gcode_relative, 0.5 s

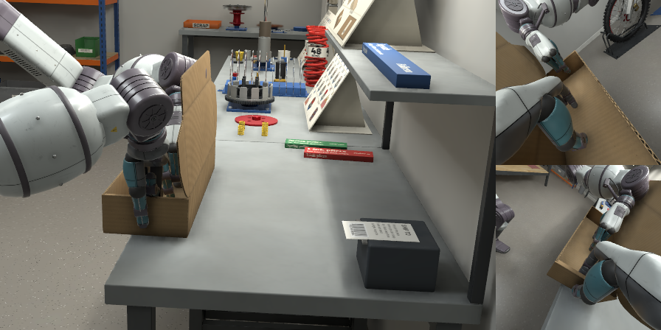R 644 -210 779, 1 -6 -100, 3 100 -6, 0, tips 22 44 152, 25 70 154, 9 56 75. L 663 4 762, 9 -1 -100, 0 100 -1, 41, tips 18 -17 152, 21 -104 154, 8 -54 90. Base. Camera 867 -1323 1221, -3 96 -29, 100 5 4

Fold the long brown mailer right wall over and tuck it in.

T1 G91 G1 X3.1 Y3.0 Z13.9 A-0.3 B-1.1 C0.1 S0.0
T2 G91 G1 X0.0 Y0.0 Z0.0 A0.0 B0.0 C0.0 S42.1
